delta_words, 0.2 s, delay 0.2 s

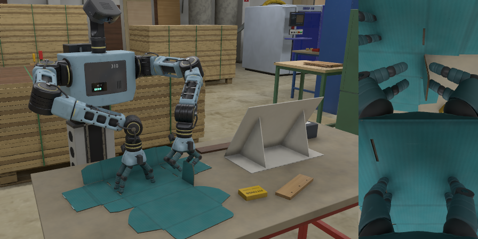R -163 574 1127, 0 100 0, 80 0 60, 112, tips 19 -66 131, 19 66 131, -19 66 131, -19 -66 131. L 13 542 1164, -4 99 -10, 80 9 59, 34, tips 19 25 109, 19 -25 110, -19 -25 109, -19 25 109. Base. Camera 1388, 0 28 96, 100 0 0

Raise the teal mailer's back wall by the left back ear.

R left 2 down 14 away 1 tipaway 0 close 11t500506502i500494502m500494502r500508503 L right 6 down 3 away 10 tipaway 3 tipright 5 close 1t500500500i500500500m500500500r500500500
